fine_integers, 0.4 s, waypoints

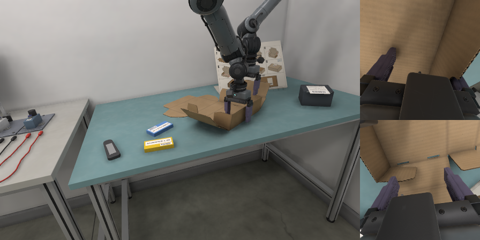R 375 -124 92, 7 0 -100, 100 0 7, 94. L 326 18 17, -1 0 -100, -100 -1 1, 94. Base. Camera -117 733 408, 69 -58 -43, -68 -73 -10
37487,-12441,9201,21895,21887,745,9393,32633,1805,1699,22290,-22124,-102,9400,0,0,0

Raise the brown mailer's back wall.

38045,-12386,10596,21885,21896,741,9400,32439,1990,772,22297,-22131,-48,9400,-4,4,-1
